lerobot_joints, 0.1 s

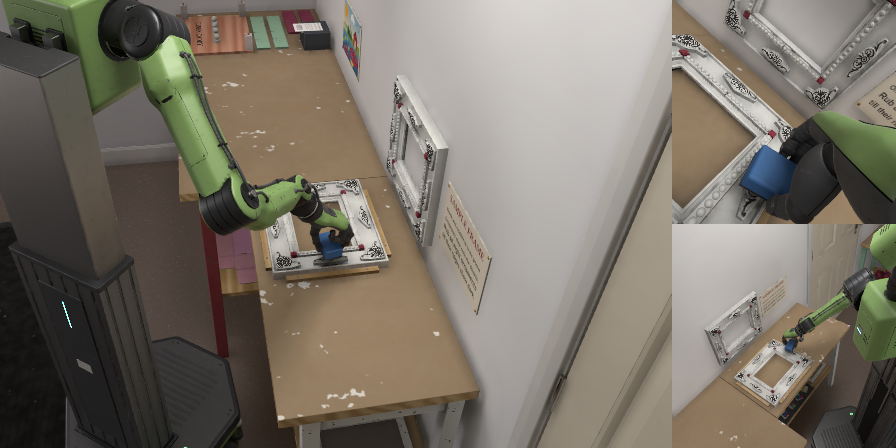R joints -33 42 101 -47 70, 289 -436 86, -2 0 -100, 76 -65 -2, 38, tips 14 20 124, 24 72 125, 6 73 126, -11 43 56. Torso joints 889. Base. Camera -794 -984 1171, 69 34 -64, 47 -88 3
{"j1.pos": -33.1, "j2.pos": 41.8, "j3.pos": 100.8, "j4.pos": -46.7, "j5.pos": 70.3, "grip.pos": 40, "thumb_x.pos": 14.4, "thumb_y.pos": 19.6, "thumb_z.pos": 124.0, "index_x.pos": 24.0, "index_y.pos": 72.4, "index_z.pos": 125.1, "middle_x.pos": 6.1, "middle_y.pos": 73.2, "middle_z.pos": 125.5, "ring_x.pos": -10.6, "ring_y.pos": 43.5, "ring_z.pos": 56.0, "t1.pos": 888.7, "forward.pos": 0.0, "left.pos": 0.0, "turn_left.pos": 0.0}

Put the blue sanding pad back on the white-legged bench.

{"j1.pos": -31.2, "j2.pos": 42.7, "j3.pos": 100.1, "j4.pos": -53.4, "j5.pos": 77.0, "grip.pos": 24, "thumb_x.pos": 21.4, "thumb_y.pos": 66.6, "thumb_z.pos": 103.0, "index_x.pos": 21.1, "index_y.pos": 46.6, "index_z.pos": 116.3, "middle_x.pos": 5.2, "middle_y.pos": 50.0, "middle_z.pos": 116.2, "ring_x.pos": -10.6, "ring_y.pos": 43.5, "ring_z.pos": 56.0, "t1.pos": 888.7, "forward.pos": 0.0, "left.pos": 0.0, "turn_left.pos": 0.0}
